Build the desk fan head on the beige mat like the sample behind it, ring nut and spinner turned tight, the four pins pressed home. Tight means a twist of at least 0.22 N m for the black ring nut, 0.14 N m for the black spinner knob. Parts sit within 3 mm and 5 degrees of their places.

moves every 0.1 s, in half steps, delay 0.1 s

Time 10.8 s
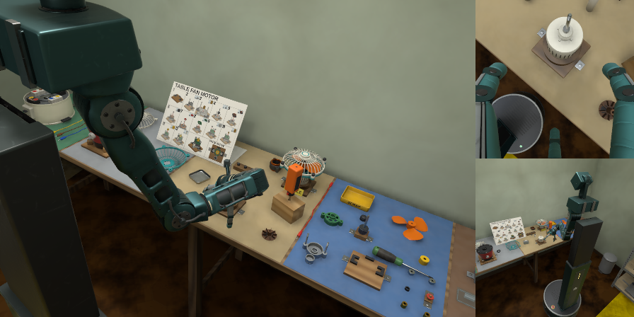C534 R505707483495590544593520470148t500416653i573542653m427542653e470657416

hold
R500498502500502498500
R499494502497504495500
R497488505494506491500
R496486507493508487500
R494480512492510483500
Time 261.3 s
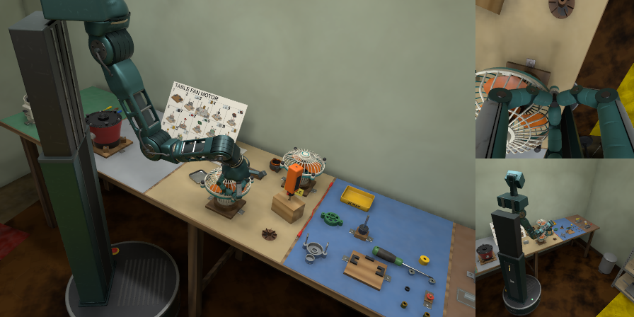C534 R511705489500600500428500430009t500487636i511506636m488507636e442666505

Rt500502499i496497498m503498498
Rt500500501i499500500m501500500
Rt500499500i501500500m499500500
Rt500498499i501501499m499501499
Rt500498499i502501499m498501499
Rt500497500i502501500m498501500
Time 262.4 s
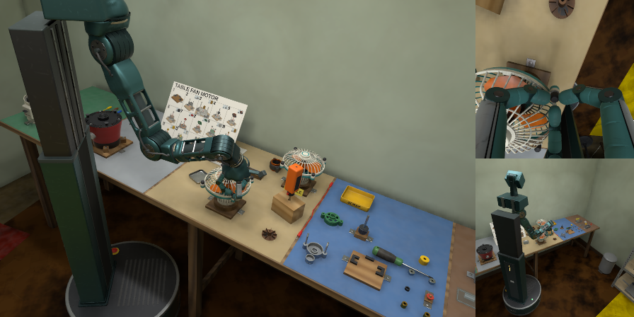C534 R511704489500600500428500430012t500486637i512507637m487508637e442666505

Rt500505500i495497500m505497500
Rt500505500i495497500
Rt500505500i495497500m505497500
Rt500505499m505497499
Rt500503498i496498497m504498498
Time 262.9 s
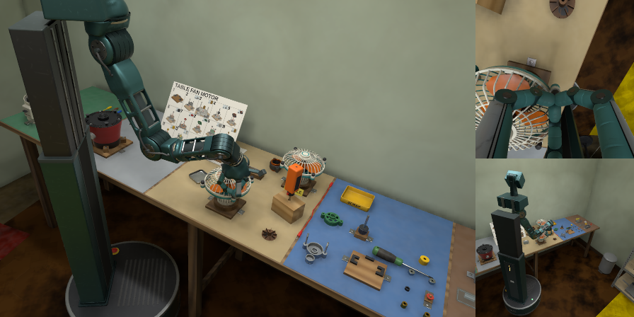C534 R511704490500600500428500430000t500492638i507504638m492504638e442666505

Rt500504497i495497496m504498497
R500504500
R500510500m504498497
R500514500
R500518500t500505497i493496495m505497496
R500524500t500508495i489494492m509495493
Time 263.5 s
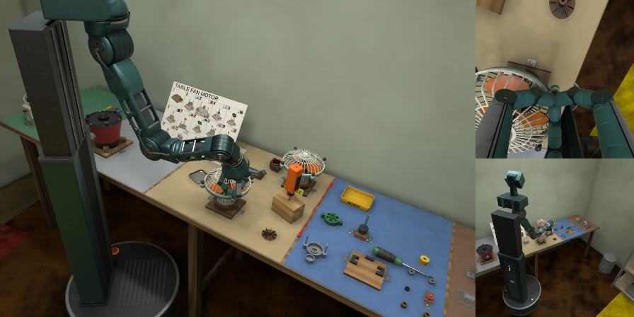C534 R511704489500600500428500430000t500492637i507504638m493504637e442666505

R498528500t500510494i487492490m511493491
R499530502
R499532502
R499534502
hold
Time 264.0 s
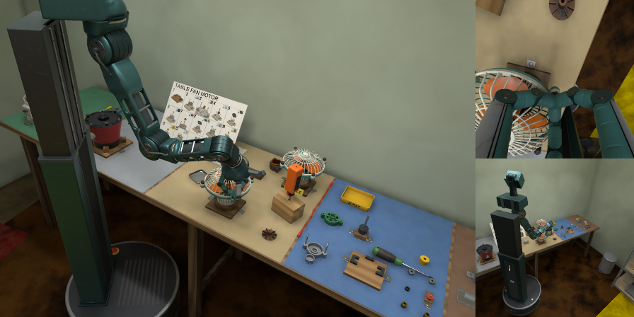C534 R511705489502600500428501430000t500493635i506504635m494504635e442666505

hold
R499520502t500507496i490494493m509495494
R499502502t500503498i495497497m505497497
R499476502t500493500i505503500m495503500
R499448502500500498500t500485501i513508501m487508501
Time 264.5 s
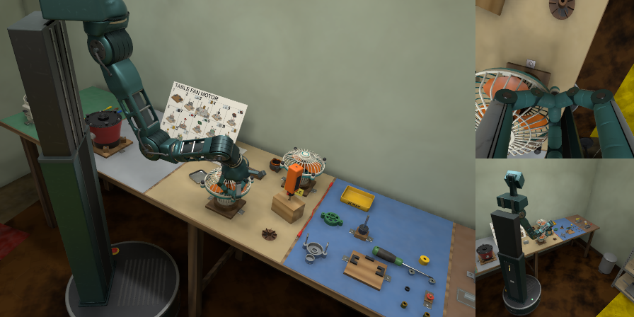C534 R511705489500600500428500430000t500493636i506504636m494504635e442666505

R494438501494500485500t500481501i517510501m483510501
R488446503491500471500t500481502i518511503m482510503
R484450504490500465500t500484507i517510510m483510510
R485446506490500465500t500484514i516509515m485509515
R481434506491500469500t500485513i514508512m486508513
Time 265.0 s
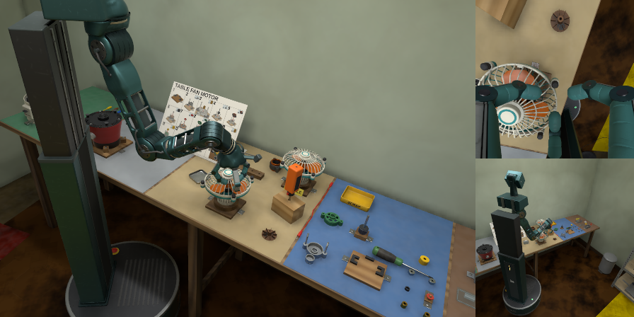C534 R510692490517598495429509430047t500468639i528516640m472516640e436669507

R475424508492500475500
R475424508
R477432507500500500500t500499500
R482448504500500502500t500499500
R488464503500500500500t500499500
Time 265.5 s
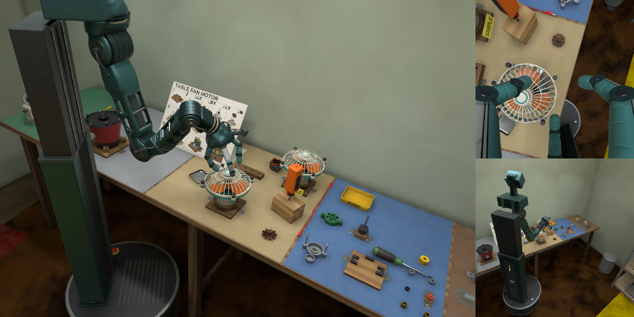C534 R504673492534594490431517430078t500453652i541524652m458524653e433670507

R494482501500500498500
hold
hold
hold
hold
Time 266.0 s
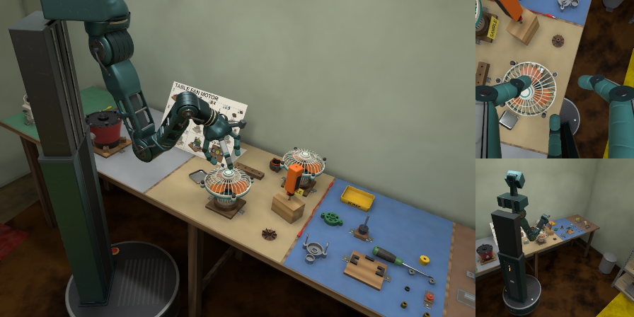C534 R503668492535593490431518430079t500452652i541524652m458524653e435669506

hold
hold
hold
hold
hold
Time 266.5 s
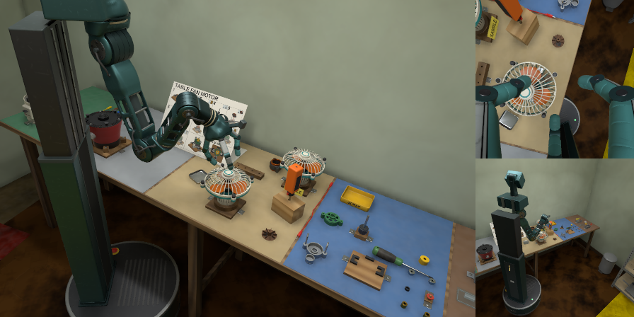C534 R503668492534593490431518430079t500452652i541524652m458524653e435669506

hold
hold
hold
hold
hold
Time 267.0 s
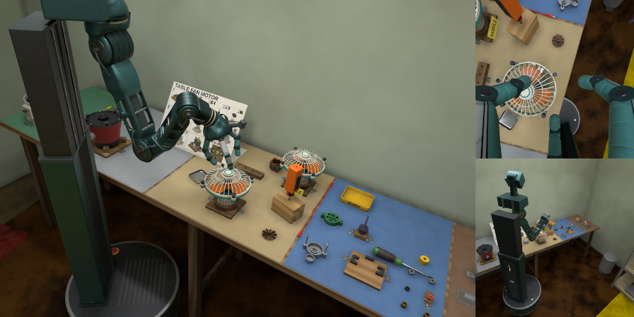C534 R503668492534593490431518430079t500452652i541524652m458524653e435669506

done
